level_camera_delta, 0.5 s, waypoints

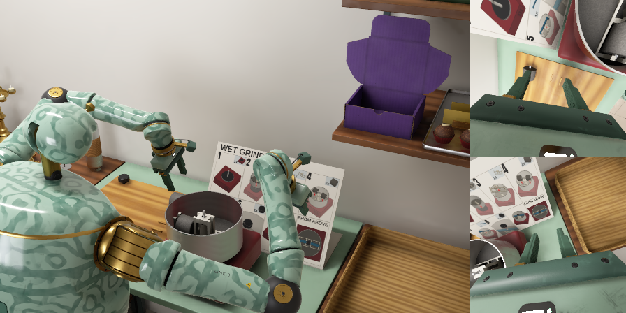R 145 844 1242, 33 82 46, 81 1 -59, 36. L -191 922 1518, 19 96 21, -43 28 -86, 65. Base. Camera 1133, -1 49 87, 100 2 0

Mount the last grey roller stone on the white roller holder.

R500500500500500500500 L465615618510500492500 B500500500
